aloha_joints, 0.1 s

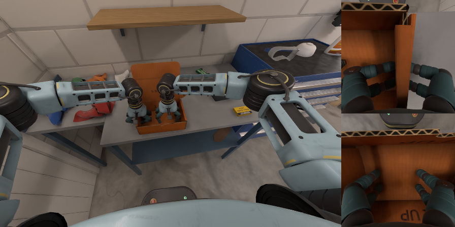R joints 90 18 -103 85 -89 77 156, 482 -31 16, 1 0 -100, -2 100 0, 73, tips 19 -44 130, 19 45 130, -19 47 131, -19 -43 131. L joints 96 29 -112 93 -87 74 154, 479 119 6, 0 6 -100, -2 100 6, 6, tips 19 11 106, 19 -11 106, -19 -10 106, -19 12 106. Torso joints 640. Base. Head -6 52. Camera 124 -6 513, 61 -7 -79, -10 -99 0
[1.681, 0.504, -1.961, 1.627, -1.513, 1.286, 2.686, 0.05, 0.019, 0.011, 0.106, 0.019, -0.011, 0.106, -0.019, -0.010, 0.106, -0.019, 0.012, 0.106, 1.575, 0.313, -1.796, 1.486, -1.554, 1.346, 2.726, 0.65, 0.019, -0.044, 0.130, 0.019, 0.045, 0.130, -0.019, 0.047, 0.131, -0.019, -0.043, 0.131, 0.640, 0.000, 0.000, 0.000, -0.105, 0.908]

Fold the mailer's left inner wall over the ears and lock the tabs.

[1.655, 0.481, -1.976, 1.597, -1.531, 1.272, 2.677, 0.05, 0.019, 0.011, 0.106, 0.019, -0.011, 0.106, -0.019, -0.010, 0.106, -0.019, 0.011, 0.106, 1.560, 0.315, -1.805, 1.482, -1.562, 1.331, 2.722, 0.64, 0.019, -0.044, 0.131, 0.019, 0.044, 0.131, -0.019, 0.045, 0.131, -0.019, -0.044, 0.131, 0.639, 0.000, 0.000, 0.000, -0.104, 0.907]
